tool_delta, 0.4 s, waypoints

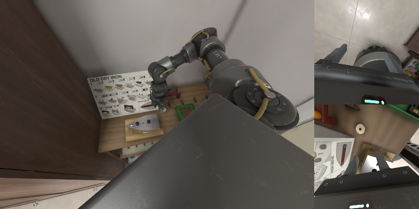R 8 617 400, 0 100 0, 70 0 -72, 49. L -278 1039 -445, 0 100 0, -32 0 95, 110. Base. Head -40 55. Camera 1527, 0 82 57, 100 0 0

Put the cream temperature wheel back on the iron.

R568492538500500515500 L500500500 B500500500
